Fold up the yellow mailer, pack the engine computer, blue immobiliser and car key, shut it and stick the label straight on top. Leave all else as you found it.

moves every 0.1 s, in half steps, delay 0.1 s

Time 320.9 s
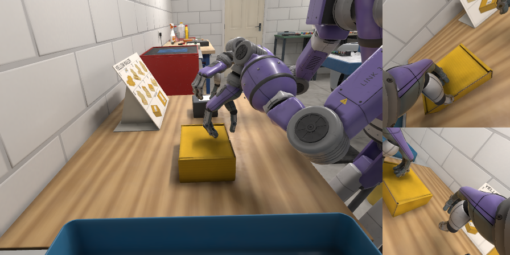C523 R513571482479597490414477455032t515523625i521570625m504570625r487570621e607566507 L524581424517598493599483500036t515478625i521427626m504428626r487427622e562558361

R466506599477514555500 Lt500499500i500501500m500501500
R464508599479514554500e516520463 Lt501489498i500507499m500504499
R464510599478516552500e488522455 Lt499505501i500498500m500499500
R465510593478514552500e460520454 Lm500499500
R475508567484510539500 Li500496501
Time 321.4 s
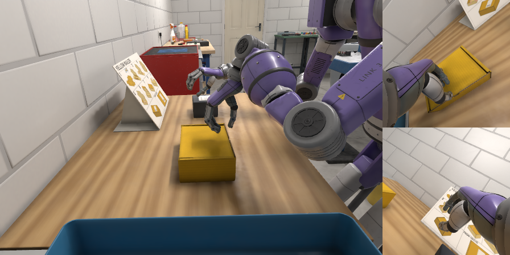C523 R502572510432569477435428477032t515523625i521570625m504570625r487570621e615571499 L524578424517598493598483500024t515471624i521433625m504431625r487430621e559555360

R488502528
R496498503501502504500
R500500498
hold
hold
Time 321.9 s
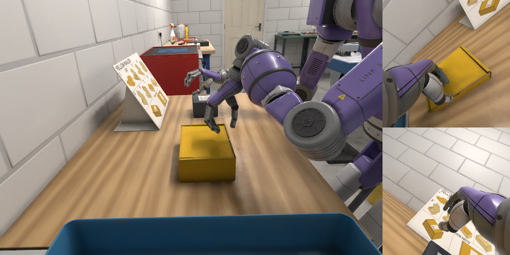C523 R499572516422558476444419483032t515523625i521570625m504570625r487570621e610573495 L524578424517598493598483500030t515476624i521430626m504430625r487430621e559555360

B496502493
B487506478
B475512460
L506498497 B466518445
B461521438
B462520439
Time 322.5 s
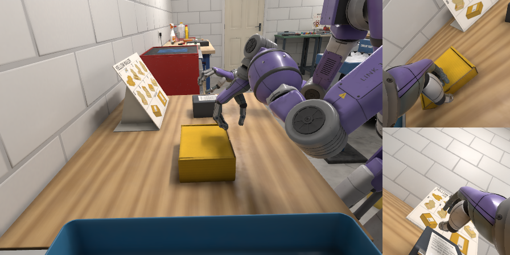C523 R519573525421559484443419488032t515523625i521570625m504570625r487570621e626573492 L534578430517598491598482490030t515476624i521430626m504430625r487430621e563555363

B468517447
B476512460
B488506479
hold
hold
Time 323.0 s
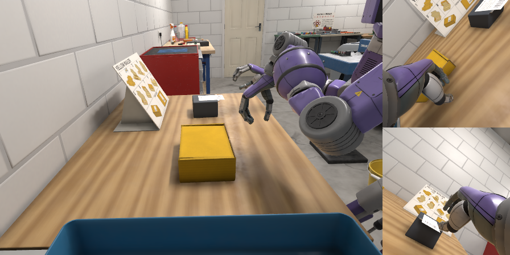C523 R554572532419558498442419498032t515523625i521570625m504570625r487570621e654573483 L553577437514598489595483474030t515476624i521430626m504430625r487430621e569555367

hold
hold
hold
hold
hold
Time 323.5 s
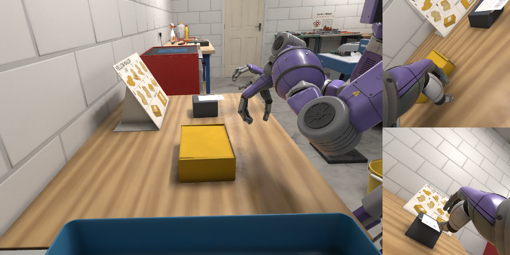C523 R552572532419558497442419498032t515523625i521570625m504570625r487570621e653573483 L552578437515598489595483474030t515476624i521430626m504430625r487430621e569555367

R488530498
R473558496
R457570495
R453562496
R469538497
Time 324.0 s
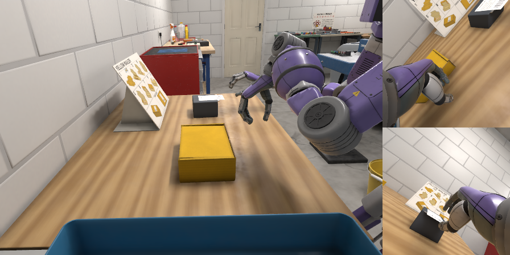C523 R547582532419558497442419498032t515523625i521570625m504570625r487570621e647573481 L552578437515598489595483474030t515476624i521430626m504430625r487430621e569555367

R490514500500500498500
R500500500
hold
R498500500t500504500i500499501m500497500r500498500
R486502500t500507500i500496501m500495500r500496500
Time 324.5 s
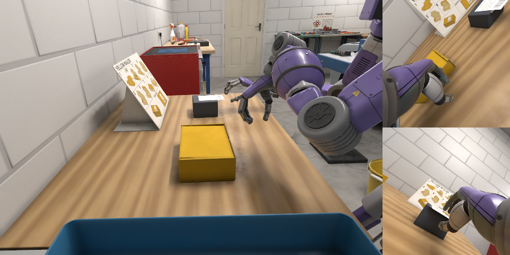C523 R543586532419559497441419498032t515523625i521570625m504570625r487570621e643573481 L552578437515598489595483474030t515476624i521430626m504430625r487430621e569555367

R474502500i500495500m500495500r500496500
R467502499t500506500i500493500m500495500r500496500
R469502497t500505500i500493500m500495500r500496500
R469504497t500505500i500494500m500495500r500496500
R469504499t500505500i500493500m500495500r500496500
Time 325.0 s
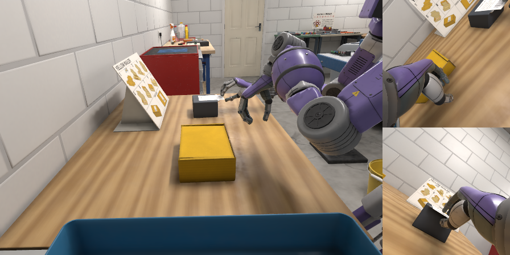C523 R537587532419559497441419498016t515532625i521562626m504563625r487564621e638571482 L552578437515598489595483474030t515476624i521430626m504430625r487430621e569555367

R480502499t500505500i500493500m500495500r500496500
Rt500505500i500498500m500495500r500496500
Rt500505500i500500499m500501500r500496500
Rt500504499i499494499m500498499r500493500
Rt501509497i499490498m500496498r500491500
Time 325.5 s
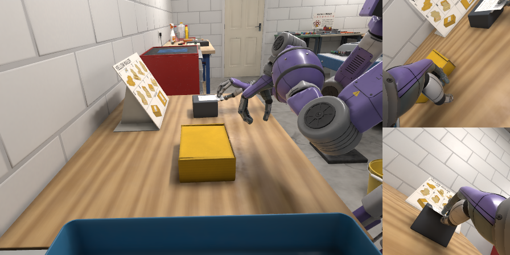C523 R533587531419559497441419498006t515537625i521557626m504558626r487558621e635570483 L552578437515598489595483474030t515476624i521430626m504430625r487430621e569555367

Rt501509496i499490497m500495498
Rt501511496i499490496m500496498r500498499
Rt501512496r501496498
Rt501512496i500490496
Rt501512496i500489496m500496499r501497499
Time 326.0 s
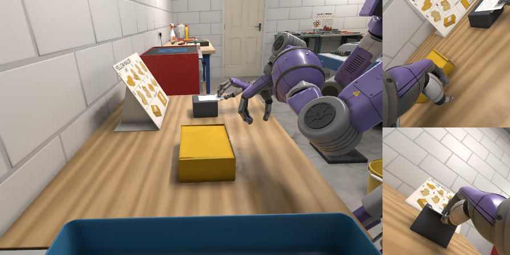C523 R533587531419558497442419498002t515539624i521555626m504556625r487553622e634570483 L552578437515598489595483474030t515476624i521430626m504430625r487430621e569555366

hold
hold
R500508500e508498509
Re522496523
Re530492532
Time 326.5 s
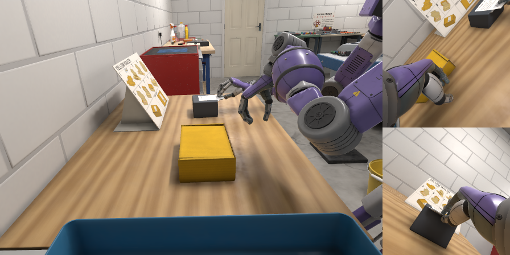C523 R533586531419558497442419498000t515540624i522555626m504556625r488553622e635570483 L552578437515598489595483474030t515476624i521430626m504430625r487430621e569555366

R500508500e532490535
Re528486536
R502506500t501511496r500496498e523488529 L487500494500506500500t500502500i500498500m500498500r500498500
R504500499e517494515 L464496478500520502500
R508494499e515500504 L445496463500532502500i500499500
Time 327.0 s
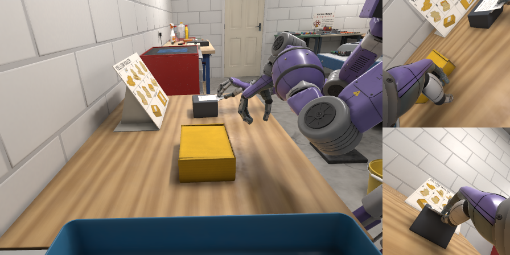C523 R533586531419558497442419498000t515541624i522555626m504556625r487553622e642568491 L551578437515598489595483473031t515476624i521430626m504430625r487429622e569555366

R512486498 L438494456500536502500
R516480499 L438494456500536502500
R522474500i498489496 L440494457500536502500
R521468503 L440494459500536502500
R519460503i499491497m501497499r501500500 L439494460500536502500
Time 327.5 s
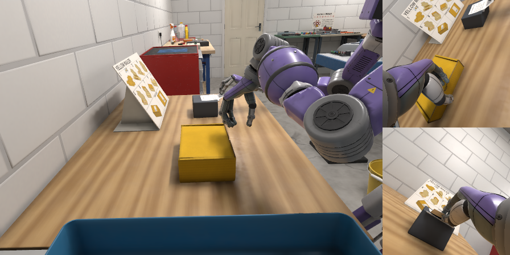C523 R536582531419559497441419498000t515542623i521552625m504555625r487550621e647567492 L535576426509598485582484445034t514477624i521429626m504428625r487428622e564549350

R518448501 L438494458500536502500
R522436500 L440494457500536502500
R521434492 L438494456500536502500
R512442478500500502500e539480526 L440496457500534502500
R500458453e533488515 L436496458500536502500
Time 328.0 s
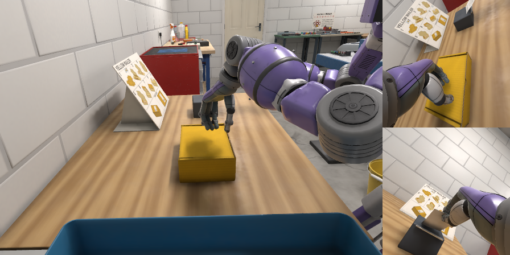C523 R541568531419559497441419498000t514542623i521551626m505555625r488550620e657564498 L519575415502599483560485421034t514477624i521429626m504428625r487428622e562542338

R487480425499500504500e522500498 L438496458498536502500
R478494404499500506500e512506490 L438494456498536502500
R474502395501500506500t503510496r499501500e508498499 L440496457500536502500
R473500397501500506500e502470534 L452496465500530502500
R473500401499500506500e489438569 L473498482500516502500
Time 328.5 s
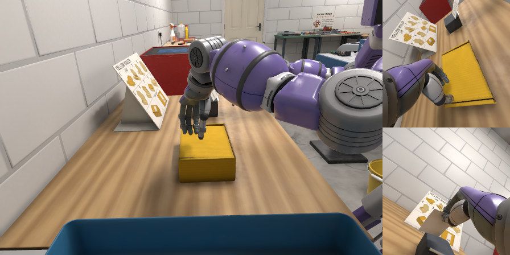C523 R538563511417556498444417498000t515542623i521551626m505555625r488550621e663562500 L503574404496599483532486406034t514477624i521429626m504428625r487428622e559536336

R479502408499500506500e474442561
R480504406e462478527
R476504394501500504500e455510495
R474504391501500504500e451528476
R472500395499500506500
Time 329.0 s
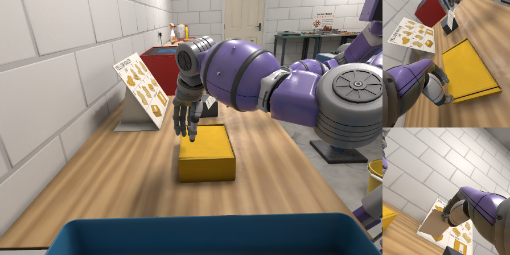C523 R531563485415552498448415499000t515541623i521551626m505554625r487551621e656554510 L499573402494599484525486404034t514477624i521429626m504428625r487428622e558535336

R474504393499500504500
R474502395501500504500
R474502395501500504500e455544435
R474502395499500506500e458548420
R474502395499500506500e458544416
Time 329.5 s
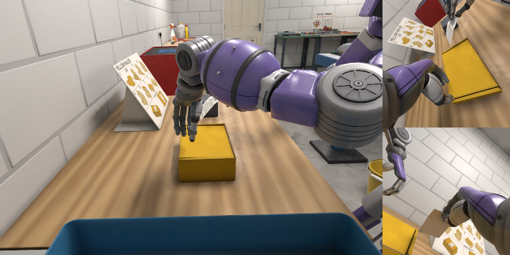C523 R524563458413549499451413499000t515541623i521551626m505554625r487551621e643564497 L499573402494598484525486404034t514477624i521429626m504428625r487428622e558535336

R475502397501500504500
R472502393501500504500
R476502405499500504500
R486502440499500504500
hold
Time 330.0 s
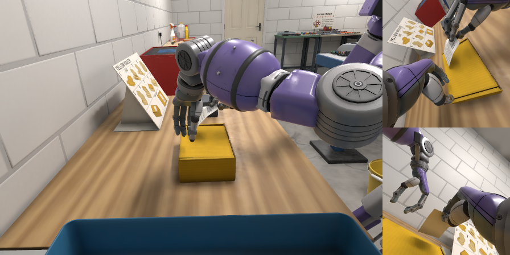C523 R517564430410544499456410500000t515541623i521551626m505554625r487551621e632573475 L499573402494598484525486404034t514477624i521429626m504428625r487428622e558535336

Rt504510497m500496498
hold
hold
hold
hold
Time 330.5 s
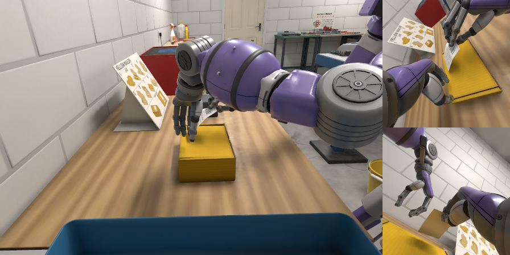C523 R516564428410543499457410500000t515541624i521551626m505554625r487551621e631573473 L499573402494598484525486404034t514477624i521429626m504428625r487428622e558535336

R500502502
hold
hold
R500502500
R504518501501500504500
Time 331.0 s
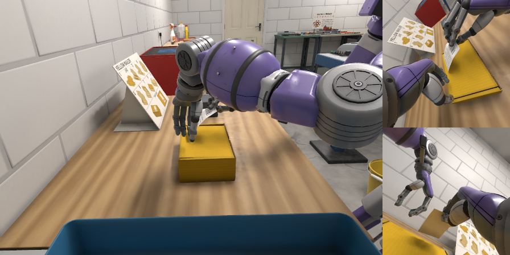C523 R516564428410543499457410500000t515541624i521551626m505554625r487551621e631573473 L499573402494598484525486404034t514477624i521429626m504428625r487428622e558535336

R511534502499500508500
R512540502499500508500
R510534500501500506500
R506530501501500504500
R506528501
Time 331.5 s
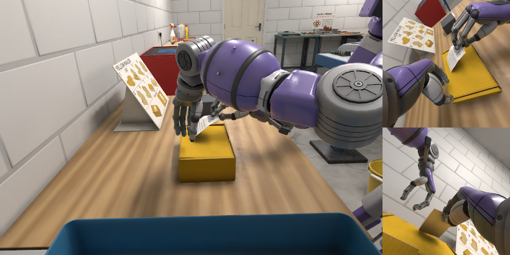C523 R518571429408539499461408500000t515541624i521551626m505554625r487551621e634574473 L499573402494598484525486404034t514477624i521429626m504428625r487428622e558535336

R504518499500500502500
R502508500
hold
hold
R500506500496500499500 L498506527
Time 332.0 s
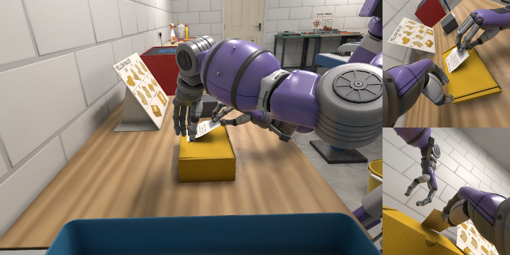C523 R519575429407537499463407499000t515541624i521551626m505554625r487551621e634574473 L499573402494598484525486404034t514477624i521429626m504428625r487428622e558535336

R502510498494502499500 L497514553
R502514498494502501500 L497516565
R504514497494502501500 L497516565
R502512500492502499500 L496516563
R502512498 L498514559
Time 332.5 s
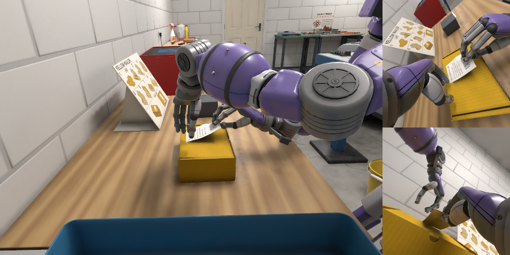C523 R519577428407537499463407504000t515541624i521551626m505554625r487551621e634574472 L498576414494599484525486404034t514477624i521429626m504428625r487428622e556536346

R502508500496500501500 L498508539
hold
hold
hold
hold
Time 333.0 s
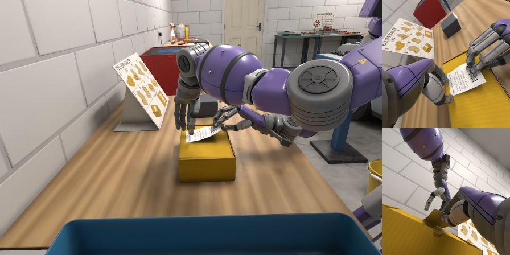C523 R520579428407537498463407507000t515541624i521551626m505554625r487551621e634574471 L498578422494598484525486404034t514477624i521429626m504428625r487428622e555536353

L501510504
R500500500500500498500 L501520506
R500502500 L501524504
L498520502
L498516502
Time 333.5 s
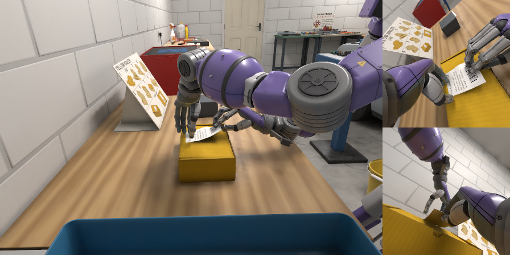C523 R520579428407538497462408507000t515541624i521551626m505554625r487551621e634575471 L498582423494598484525486404034t514477624i521429626m504428625r487428622e556537354

L500516500
R500502500500500498500 L500516500
L502518498
R500502500501500494500 L510518496
R498504500500500490500 L519518495i500496501
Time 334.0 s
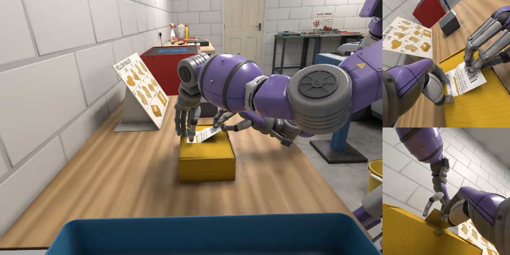C523 R520579428408539497461408507000t515541624i521551626m505554625r487551621e634575471 L498584424493599485525487404033t514477624i521432625m504428625r487428622e556538355

R498506500500500488500 L528520495i501495501
R496506501500500490500 L530520495
R496504501500500490500 L530520497i502494501
R496504501500500490500 L528520497i502494502
R498502500501500494500 L520520497i502493502
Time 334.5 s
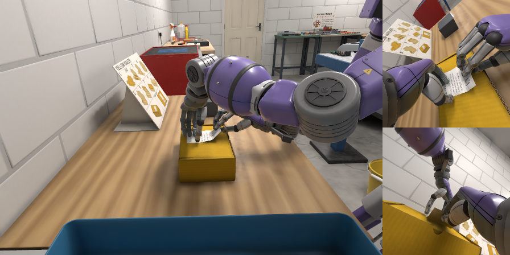C523 R520581428411546498454412507000t515541624i521551626m505554625r487551621e636575470 L502584423492599486526488404033t514477624i520432624m504428625r487428622e558541351

Li503493502
Li503492502
hold
R498500500 Li503491502
hold
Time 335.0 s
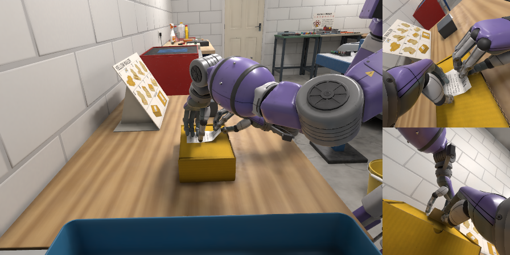C523 R520581428413550498450413507000t515541624i521551626m505554625r487551621e637576469 L505584423492599486526488404033t514478624i521431624m504428625r487428622e558541350

Li503491502
R496500501 Li503490502
hold
hold
Li502489502
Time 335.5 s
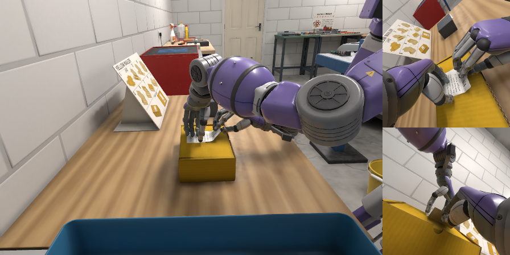C523 R520581428413550498450413507000t515541624i521551626m505554625r487551621e636576469 L505584423492599486526488404033t514478624i521431625m504428625r487428622e558541350

hold
Rt502505498i500496498m500499499
R496498501t500499500i500499500m500499500 Li503488502
R494496501i500501500m500501500r500501500
R496494501t500498500i500502500m500502500r500502500
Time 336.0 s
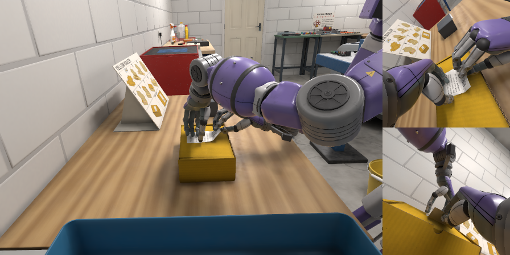C523 R520581428413550498450413507000t515540624i521552626m505554625r487551621e636576469 L505584423492599486526488404033t514478624i521430625m504428625r487428622e558541350

R496496501t500498500i500502500m500503500r500503500 Li502487502
R496496501t500498500i500503500m500503500r500504500
R496496501t500491500i500511499m500508500r500510501
R496496501t500486500i500512499m500510500r500511501
R496496501t500486500m500507501r500509501 Li503486502
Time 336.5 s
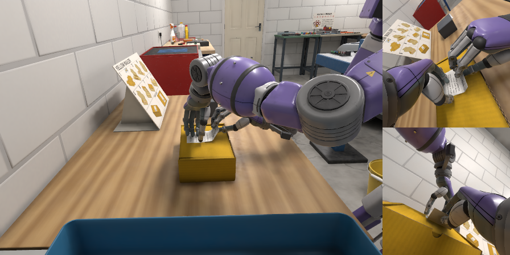C523 R519580428413550498450413507008t515535624i521557626m505559625r487557621e636575469 L505584423492599486526488404033t514478624i521430625m504428625r487428622e558541350

R496496501t501490500
Rr500502500
R496500501
Li503486502
Rt502500501
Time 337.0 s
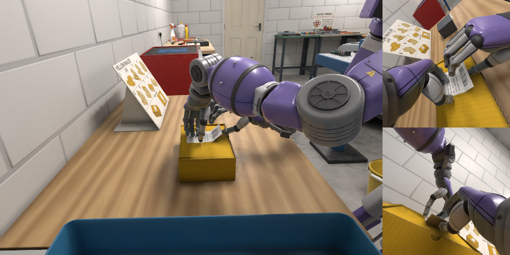C523 R518579428413550498450413507030t514522624i521566625m504566626r487566622e635575469 L505584423492599486526488404034t514478624i521430625m504428625r487428622e558541350

Rt502501501 Li503485502
Rt502502501
Rt502502500
R502502502t501502500
R510500500t501502500 Li503484502
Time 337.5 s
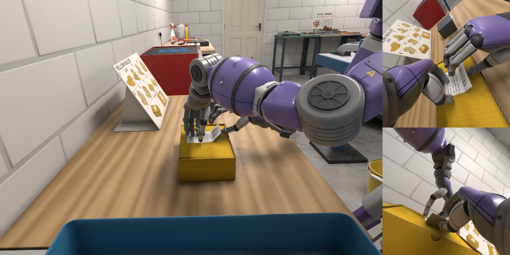C523 R518579428413550498450413507027t515524624i521566625m504566626r487567622e635575469 L505584423492599486526488404034t514478624i521430626m504428625r487428622e558541350

R518498501
R520496501t501504500
R522494500t501505499
R524494500 Li501483501
R516500501t500502500 Li500484501
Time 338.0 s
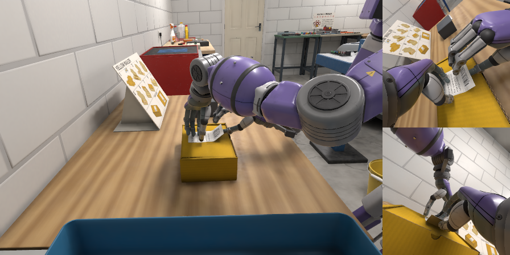C523 R522578428413549498451413507026t516526625i521566625m504566626r487567622e639576470 L505584423493599486525488404034t514478624i523429626m504428625r487428622e558541350

Rt499500500
hold
Li500484500
hold
Li499484500
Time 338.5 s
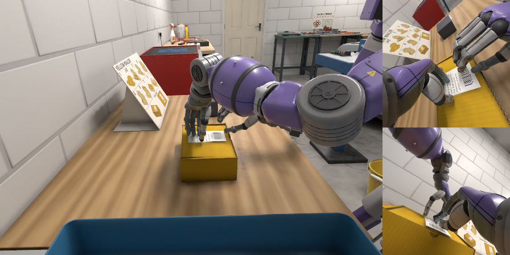C523 R525578428413549498451413507024t515527624i521566625m504566626r487567622e641576470 L506584423493599486525488404034t514478624i522429626m504428625r487428622e558541350

hold
R496504503
hold
Li500485502
hold
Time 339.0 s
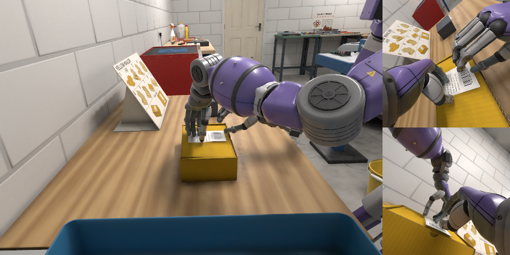C523 R525578428413549498451413507024t515527624i521566625m504566626r487567622e641576470 L506584423493599486525488404034t514478624i521428625m504428625r487428622e558541350

hold
R514502524503502493500t500494500i500506500m500506499r500506500 L502522498
R531506552508502487500t500489500i500511500m500511499r500511500e532490547 L504520499
R531516574511502482500e532480568 L506520499
R519526580513502480500m500506500 L506520501
R507534568511502482500 L506520501
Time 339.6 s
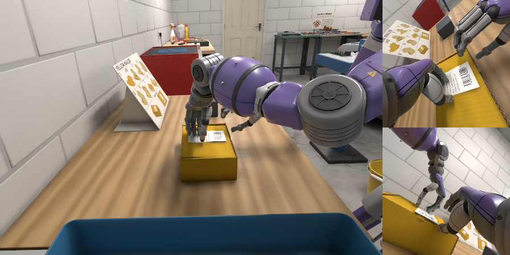C523 R530581440418558502442418502044t515517624i521577625m504576625r487577622e646574479 L506584423493599486525488404035t514478624i520428625m504428625r487428622e559541349

R496536549508502487500 L508518501i502486501
R483538529 L508518501
R475536510 L511518502i503488501
R482530501
R492522499 Li503491501
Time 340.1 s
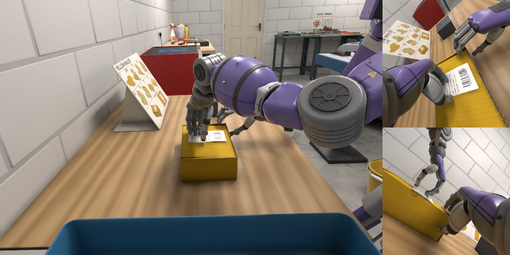C523 R528590449423564506436423499047t515516624i521577625m504578625r487578622e646571485 L507584424492599486526488404036t514478624i520424626m504428625r487428622e559542349

R498520500 Li503493502
R500518500 L510520498i503495502
R500516500 L532520499i504496501e506506487
Rm499495501 L559522500i504497500
R498512500499500496500 L575522502i504499500
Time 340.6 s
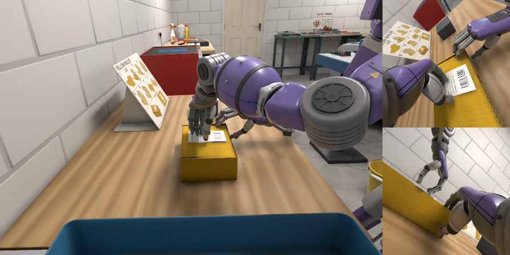C523 R528592449422563506437422499050t515516624i521579625m504582625r487578622e646572483 L510583424492599486526489404037t514478624i520423627m504428625r487428622e559542348

Ri500498501m500492501 L576520504i504500500
R496512503i500497501m500491500 L552518522i504500500
Rm500490499 L524516536i503501500
Rm500490499 L489514534
Rm500489499 L459510519
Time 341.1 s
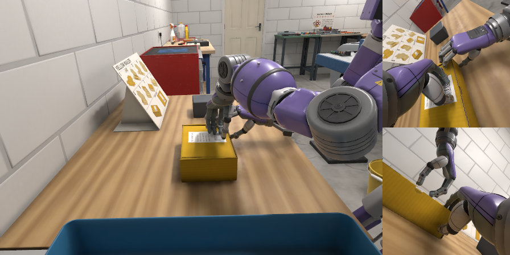C523 R528592448422563506437422499049t515516624i521578626m504582626r487578622e646572483 L522585428493599485526487404032t515478624i523433624m504428625r487428622e562545346

Ri500497499m500489498 L438508504i501490502
Rm500488498 L429510500i500489502
Ri500497499m500487498 L426510496i499490502
R498514502m500487498 L430512493i498489502
L439512486
